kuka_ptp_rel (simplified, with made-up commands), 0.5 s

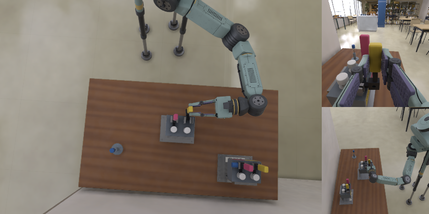R joints -60 75 62 77 32 90 67, 749 28 248, -8 -98 -16, -100 8 0, 22. Torso joints 618. Base. Camera 825 -119 1146, -12 2 -99, 13 99 0

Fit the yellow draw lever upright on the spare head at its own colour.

PTP_REL {A1 9.31, A2 3.75, A3 -0.61, A4 -15.08, A5 -1.05, A6 9.03, A7 5.02}
GRIP(0.0)
